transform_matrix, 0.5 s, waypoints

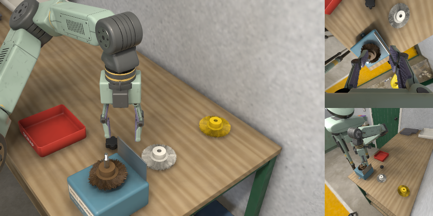R 544 -90 1040, 1 1 -100, 92 -39 1, 56. Base. Camera 312 -716 1610, 37 70 -60, 90 -44 4
matrix: 0.389 0.921 0.010 0.544 0.921 -0.389 0.006 -0.090 0.009 0.006 -1.000 1.040; gripper: 0.056
base: 0.000 0.000 0.000

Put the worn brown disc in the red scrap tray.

matrix: 0.390 0.921 0.001 0.494 0.921 -0.390 0.001 -0.115 0.001 0.001 -1.000 1.008
